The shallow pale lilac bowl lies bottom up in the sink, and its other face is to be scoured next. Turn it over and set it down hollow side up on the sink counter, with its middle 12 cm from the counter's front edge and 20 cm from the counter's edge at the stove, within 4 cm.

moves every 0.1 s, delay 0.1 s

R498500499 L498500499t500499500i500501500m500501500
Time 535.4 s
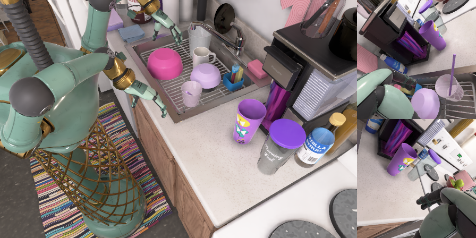C552 R476642368500600500596500470081t513490603i518589604m503590605e430583326 L487638450500600500405500530080t513510603i518411604m503411605e447578412

R498500496 L499501500502503499500t500497501i500502501
R497500491 L501502501505509498500t500490503i500506502m500504501e510504501
R496499485 L503504502508515497500t500496501i500503501m500501500
R495499479 L505506503511520496500t500493501i500505501m500501500
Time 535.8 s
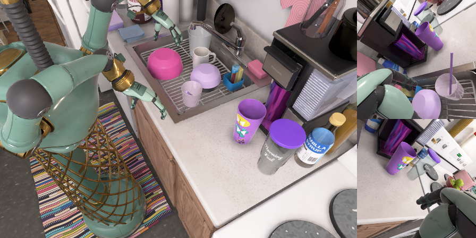C552 R475642366500600500596500470081t513490603i518589604m503590605e429583324 L488639451502600505408500539079t513505605i518414605m503413606e448579412

R494499475 L505507504513524496500t500500499i500502499m500503499
R493499474 L505508505515527495500t500500499i500500499m500504500e510504507
R494498473 L505509506516528494500t500499500m500505500e513506506
R494498472 L506510506516528495500t500498500i500498498m500505500
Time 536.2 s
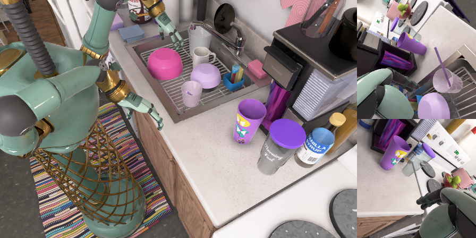C552 R473641355500600500596500471081t513490603i518589604m503590605e425583315 L491642453514596522429494570072t513503604i518421607m504416605e451579415

R494499474 L506510506515528495500t500496500i500502498m500505500
R494499477 L505510506515528495500t500499500i500501499m500501500
R495499481 L505510507516528494500t500489501i500501501m500504500
R496500486 L505511507516528494500t500497500i500502500m500504500
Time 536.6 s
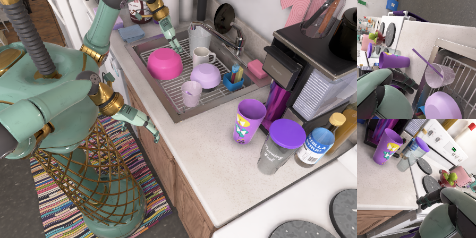C552 R472641344500600500596500471081t513490603i518589604m503590605e420586305 L495647457534588534463479591066t513500605i518421606m504420605e453580419

R497500491 L505511507515528495500t500497499i500502499m500505500
L506511508515528495500t500501499i500501499
L506512508516528495500i500501499m500502500
L506512508516528495500t500496500i500502500m500502500
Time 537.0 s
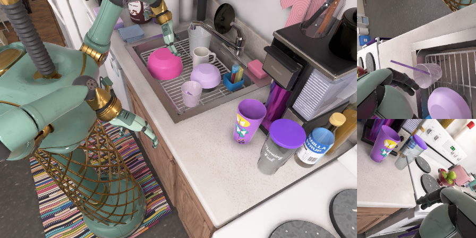C552 R471641341500600500596500470081t513490603i518589604m503590605e418587301 L499651460556576533501459591059t513495604i518423605m504425605e455581425

L505512507516528495500t499500500i500503500m500501500
L505512507515528494500
L505513508515528494500t500502500
L506513509516528495500
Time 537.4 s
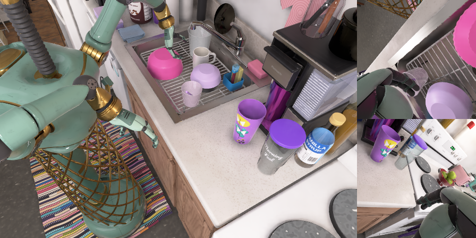C552 R471641341500600500596500470081t513490603i518589604m503590605e418587301 L503657464574564521533438571056t512495604i517426605m504426605e457583430

L507513509516528495500e503507516
L507513509515528495500
L506513509515528495500
L506513509516528494500
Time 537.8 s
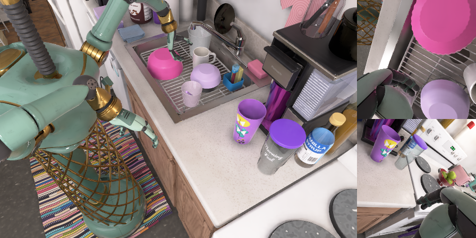C552 R471641341500600500596500470081t513490603i518589604m503590605e418587301 L507663468583555500552422535057t513495604i517426605m504426605e458586437

L507513508516528494500
L508514508516528495500
L507513509515526495500
L506512508513524495500e507513511
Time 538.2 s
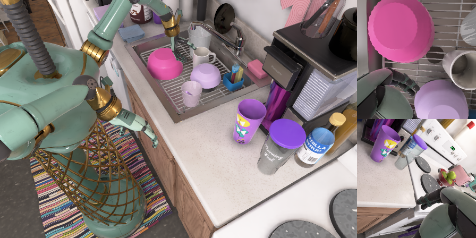C552 R471641341500600500596500470081t513490603i518589604m503590605e418587301 L511669471582551476551414493057t513495604i517426605m504426605e459590444

L505510506511520496500e507511508
L503507504508514497500
L501503502505508498500
L499501500
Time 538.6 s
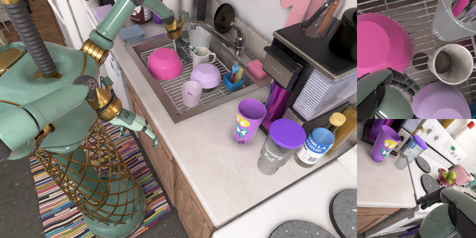C552 R471641342500600500596500470081t513490603i518589604m503590605e418587301 L513673473577552462541415468057t513495604i517426605m504426605e461594449

hold
L498499499500500500500
hold
hold
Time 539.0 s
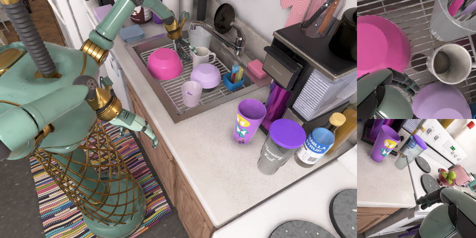C552 R471641341500600500596500470081t513490603i518589604m503590605e418587301 L513673473576552461540415466057t513495604i517426605m504426605e461594449

hold
hold
R497500498 L497499498
hold
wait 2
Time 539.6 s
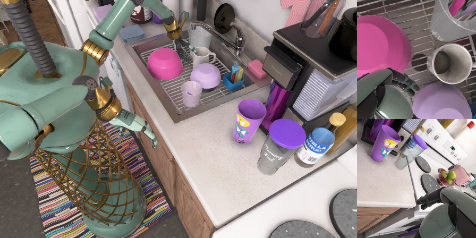C552 R471641341500600500596500470081t513490603i518589604m503590605e417587301 L513673473576552461540415466057t513495604i517426605m504426605e461594449

hold
L502506500
L505512500
L508516501
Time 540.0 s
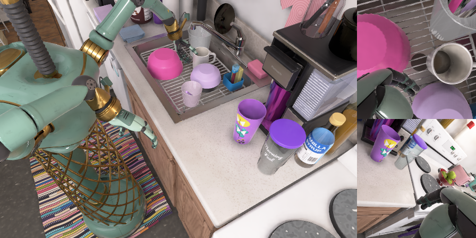C552 R471641341500600500596500470081t513490603i518589604m503590605e417587301 L514675473576552461541415466057t513495604i517426605m504426605e461595450

L510518500
L511514496
L512509493
L511504491
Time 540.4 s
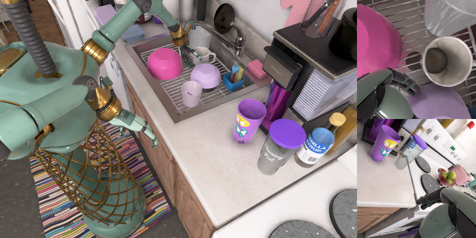C552 R471641341500600500596500470081t513490603i518589604m503590605e417587301 L520682473576552461541415466057t513495604i517426605m504426605e466601451

L509500490
L506499492
L504499494
hold
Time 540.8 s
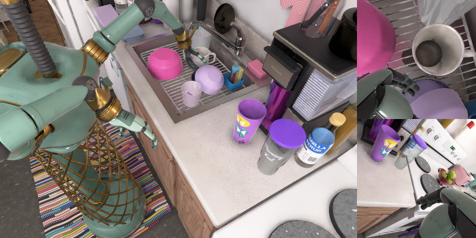C552 R471641341500600500596500470081t513490603i518589604m503590605e417587301 L524683469576552461541415466057t513495604i517426605m504426605e469603449

hold
hold
hold
L500502496498504502500t500499500
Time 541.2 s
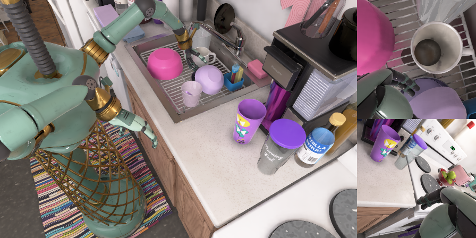C552 R471640341500600500596500470081t513490603i518589604m503590605e417587301 L524683469576552461541415466057t513495604i517426605m504426605e469603448

L502505492496508503500t500494500i500503500m500502500
L504506491495510504500t500498500i500502500
L504505492495509504500t500493500i500504500m500503500
L502503494497505502500t500498500m500503500
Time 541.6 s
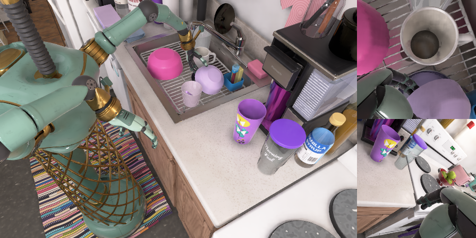C552 R471641341500600500596500470081t513490603i518589604m503590605e417587301 L526685466568553450541415467052t513492604i517428605m504428605e471608448

L500499495499502500500t500493500i500504500
L500494496498501497500t500491499i500506499m500503499
L501490495496500494500t500494500i500503500m500502500
L501489495494500492500t500493500i500505500m500504500
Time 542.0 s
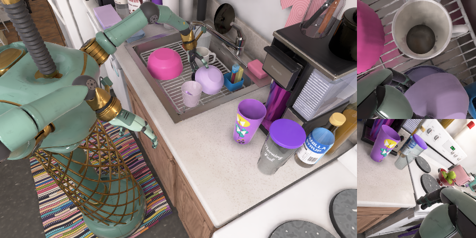C552 R471641341500600500596500470081t513490603i518589604m503590605e417587301 L527684464567550445538413469040t513485604i517434605m504431605e472610449

L500489495492500490500t500493499i500505500m500505500
L501489495491500488500t500492498i500507499m500506499
L502489494490500487500t500491498i500507499m500506499
L503489493490500488500t501492498i500507499m500505499
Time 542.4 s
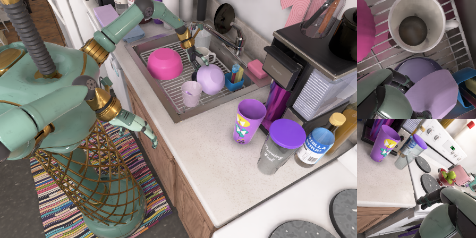C552 R471641341500600500596500470081t513490603i518589604m503590605e417587301 L529679462574531440524405480026t513477603i517439605m504437604e467608455

L503490493491500488500t500502502i500503501m500503501
L502492493491500489500t499504502i500502501m500503501e489510516
L502494494492500491500t499502502i500502501m500503501
L502495494493500492500i500504500m500504500
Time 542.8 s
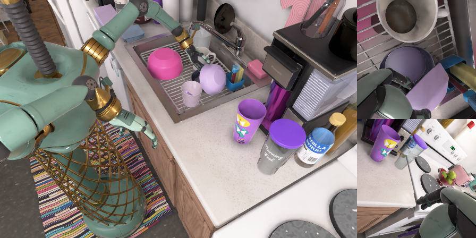C552 R471641341500600500596500470081t513490603i518589604m503590605e417587301 L531675459577509437507400494021t513476604i517444605m504441605e462610462

L502495494494500492500t500496500i500505500m500505500
L501497495496500494500t500496500i500505500m500505500
L500498497497500496500m500505500
Lt500499500m500501500
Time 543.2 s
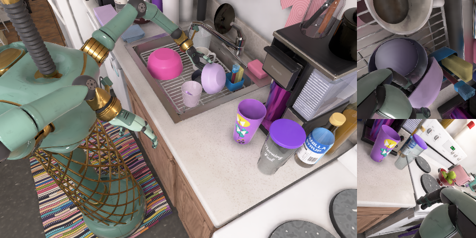C552 R471641341500600500596500470081t513490603i518589604m503590605e417587301 L533673457578497437497400502012t513473604i517448606m504446605e459614465

L498499498500500499500t501492498i500507498m500502499
Lt501486495i500510496m500504498
Lt502480492i499514494m500507497
L497499499t503477488i499516492m500508497
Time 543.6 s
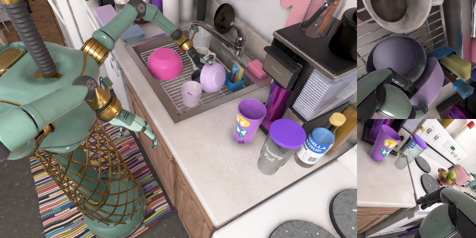C552 R471641341500600500596500470081t513490603i518589604m503590605e417587301 L533673457578495437496400503000t513465602i517454604m504450604e459614466

Li499517491m500507497
Lt503479488i499518491
L498496498m500507497
L499492497i498518491
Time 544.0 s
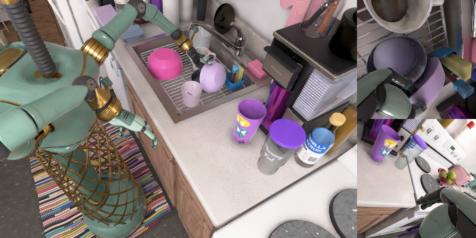C552 R471641341500600500596500470081t513490603i518589604m503590605e417587301 L533673457578495437496400503000t513463602i519454604m504452603e459614466

L501486496
L501481495
L501476494
L501471495
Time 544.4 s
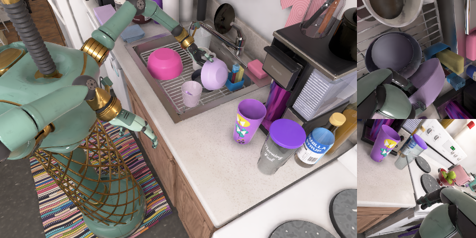C552 R471641341500600500596500470081t513490603i518589604m503590605e417587301 L534666455578495437496400503000t513463602i517454604m503452603e459610464

L500468496
L498467497
L498471499
L498478499
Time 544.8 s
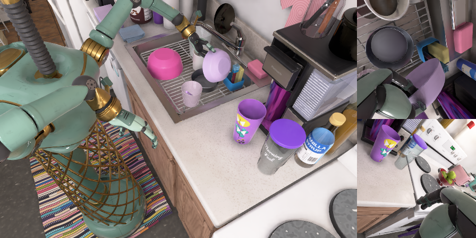C552 R471641341500600500596500470081t513490603i518589604m503590605e417587301 L534651454578495437496400503000t513463602i517454604m503452603e457600459

L498486499
hold
L499498499
hold
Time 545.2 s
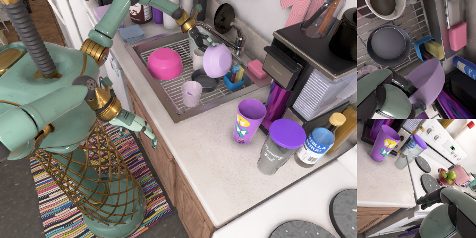C552 R471641341500600500596500470081t513490603i518589604m503590605e417587301 L534648454578495437496400503000t513463602i517454604m503452603e456598458

hold
L496496495496497503500
L494492491491494507500
L492489485487491510500e501486484
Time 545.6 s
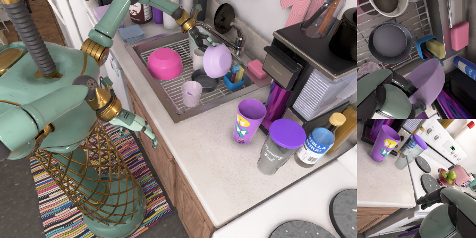C552 R471641341500600500596500470081t513490603i518589604m503590605e417587301 L534647453580495440500400507000t513463602i517454604m503452603e456597457

L490488481484488513500e504482474
L489488477482486515500e504481470
L489488473480485516500t504480489i499519490m501508496e503483467
L489491470479485516500e501485468
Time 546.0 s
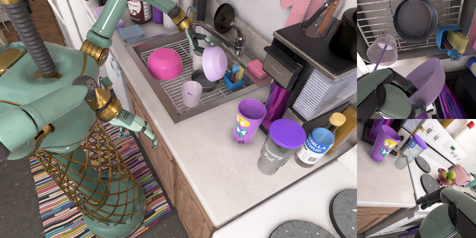C552 R471640341500600500596500470081t513490603i518589604m503590605e417587301 L531642445591500458516407534000t513463602i517454604m503452603e456589447

L488494468479485517500e501488467
L487497466480485517500e498490469
L487501465480485516500e496492474
R498499500 L489504465479485516500e496495480
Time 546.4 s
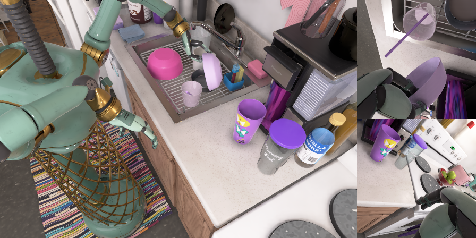C552 R471641341500600500596500470081t513490603i518589604m503590605e417587301 L526640432597515479525428565000t513463602i518455604m504452603e454582432

L490506466479486517500
L491508467479486517500
L492510468479485517500
L493512469479485517500
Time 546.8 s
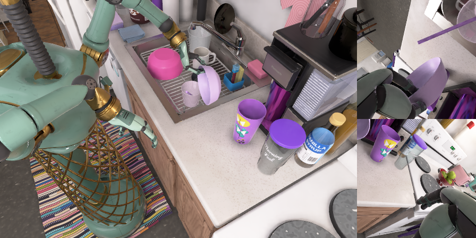C552 R471640341500600500596500470081t513490603i518589604m503590605e417587301 L522644417593536494521460589000t513463602i518455604m504452603e452580424

L494513470480485516500
L494514470480485516500
L494514471479486517500
L495515472479486517500
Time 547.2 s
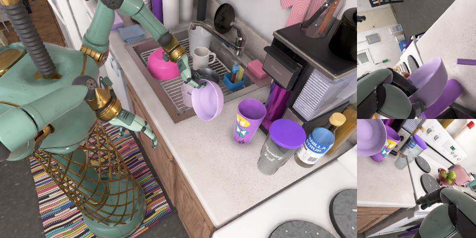C552 R471640341500600500596500470081t513490603i518589604m503590605e417587301 L520651404581558501504493600000t513463602i518455604m504452604e452580419

L495516472479485516500
L496516472479485516500
L496517472479485517500
L497518472480485517500
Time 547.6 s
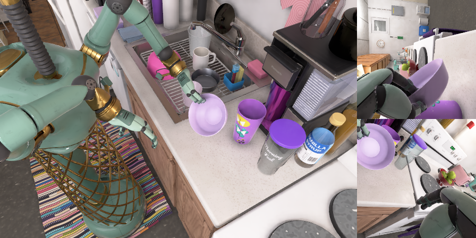C552 R471640341500600500596500470081t513490603i518589604m503590605e417587301 L518659392564577497478522595000t513463602i518455604m504452604e457583417

L498518473480485516500
L498520473479485516500
L499522472479485516500
L501524473480485516500
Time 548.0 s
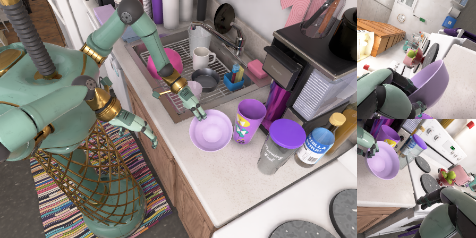C552 R471640341500600500596500470081t513490603i518589604m503590605e417587301 L517669379544588484449540576000t513463602i518455604m504452604e464589414

L501526474481486515500
L501525479484489512500
L500524486489492508500
L499521493494495505500
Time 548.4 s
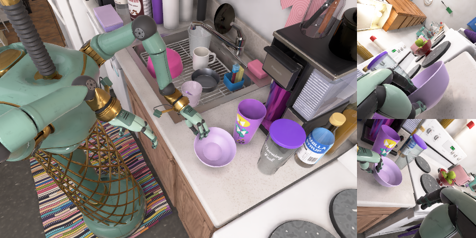C552 R471640341500600500596500470081t513490603i518589604m503590605e417587301 L517680368529590468427543553000t513463602i518455604m504452604e473600410

L499517496496498502500t504480490m500509495
L499514499
L499511501
L498508501
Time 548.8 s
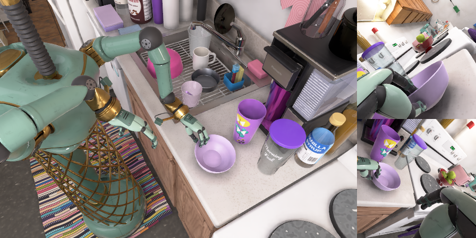C552 R471640341500600500596500470081t513490603i518589604m503590605e417587301 L517688366527589464424543548000t513464602i518455604m504453603e477608409

L499505500
L499503500
hold
hold
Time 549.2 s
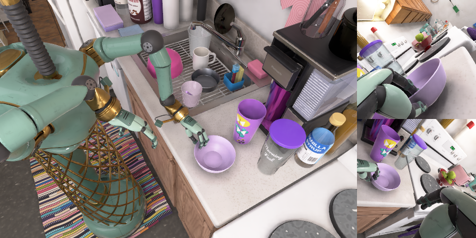C552 R471640341500600500596500470081t513490603i518589604m503590605e417587301 L517690366528589464424543548000t513464602i518455604m504453603e477610408

hold
hold
L499500502
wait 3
Lt502489495i499509496m500504498
Lt500499500i500501500m500501500
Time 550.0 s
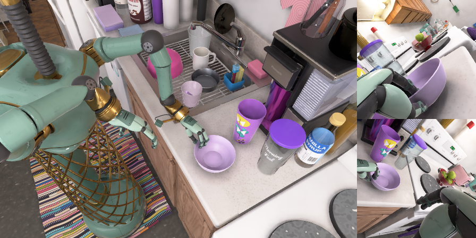C552 R471640341500600500596500470081t513490603i518589604m503590605e417587301 L517690366528589464424543548000t513464602i518455604m504453603e478610409

Lt500502500i500499500m500498500
Lt500503500i500497500m500497500
Lt500503500i500496500m500496500
Lt500509500i500492500m500493500
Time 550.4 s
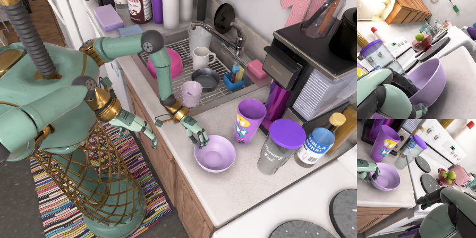C552 R471640341500600500596500470081t513490603i518589604m503590605e417587301 L517690366528589464424543548003t513467603i518452604m504451603e478610408

Lt500509501m500495501
Lt500508501i500494500m499496501
Li500497501
Lt500503501i500498501m499498501
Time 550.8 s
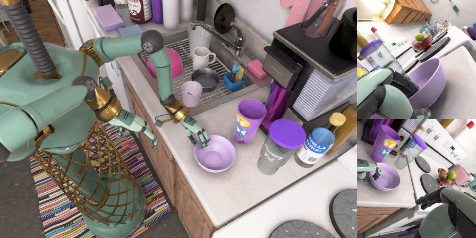C552 R471640341500600500596500470081t513490603i518589604m503590605e417587301 L517690366528589464424543548019t513476604i518444605m504445604e478610408

L498497501t500505501i500496501m500496501
L497492502
L495486503t500506500i500495500m500494500
L494481503m500496500
L492475504t500504500i500496500m500496500
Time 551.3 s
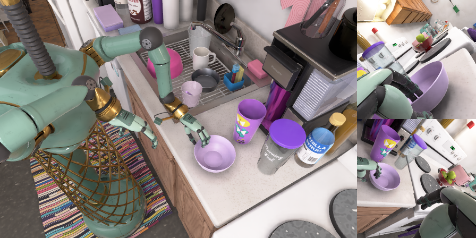C552 R471640341500600500596500470081t513490603i518589604m503590605e417587301 L517687367528589464424543548028t513481604i518440606m503440605e476607409

L491470505
L490467506
L490467506
L492471505
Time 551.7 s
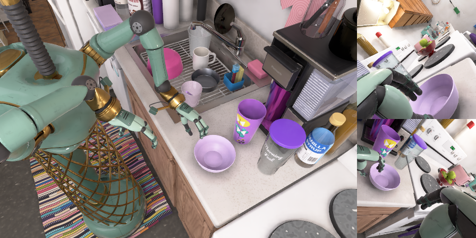C552 R471640341500600500596500470081t513490603i518589604m503590605e417587301 L513674369528589464424543548035t513485604i518437606m503437605e470595413

L494478503
L496486502
hold
hold
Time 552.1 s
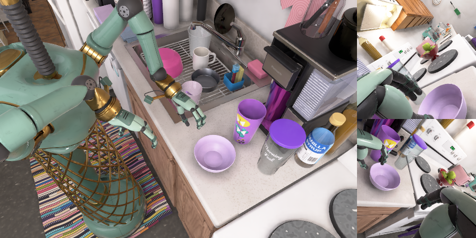C552 R471640341500600500596500470081t513490603i518589604m503590605e417587301 L511664370528589464424543548035t513485604i518437606m503437605e463588417

hold
L498500500
hold
hold
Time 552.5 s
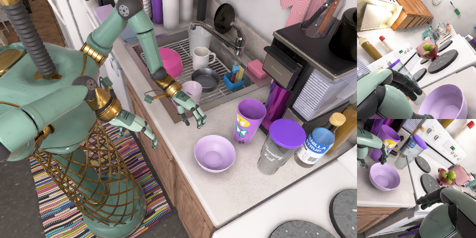C552 R471640341500600500596500470081t513490603i518589604m503590605e417587301 L511664370528589464424543548035t513485604i518437606m503437605e463588417

hold
hold
hold
hold
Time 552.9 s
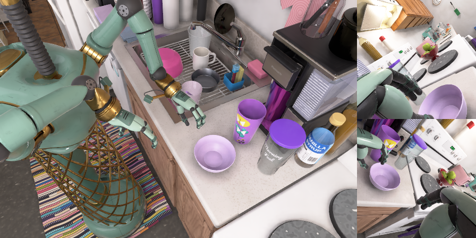C552 R471640341500600500596500470081t513490603i518589604m503590605e417587301 L511664370528589464424543548035t513485604i518437606m503437605e463587417

hold
hold
hold
hold
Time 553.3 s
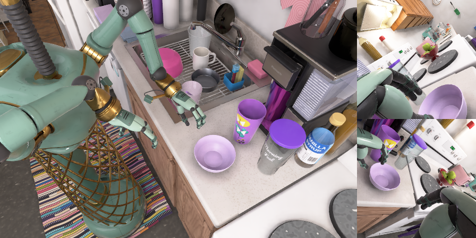C552 R471640341500600500596500470081t513490603i518589604m503590605e417587301 L511664370528589464424543548035t513485604i518437606m503437605e463588417

done
